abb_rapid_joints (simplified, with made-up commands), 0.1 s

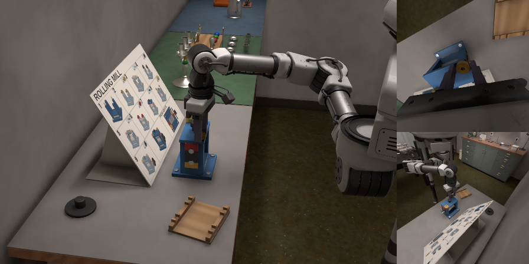R joints 70 101 -76 107 -75 100 -145, 685 -120 148, 0 0 -100, -9 100 0, 35. Torso joints 605. Base. Camera 227 910 788, 36 -79 -49, -91 -42 1
MoveAbsJ [70.2,100.9,-76.1,107.1,-75.1,99.9,-145.5], v10, fine, tool0;
g_MoveTo 35.4;
Set_torso [604.7];
Set_base [0.0,0.0,0.0];

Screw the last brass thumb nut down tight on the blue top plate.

MoveAbsJ [69.7,99.1,-74.8,107.1,-76.4,101.7,-165.0], v80, fine, tool0;
g_MoveTo 0.4;
Set_base [0.1,-0.1,0.0];
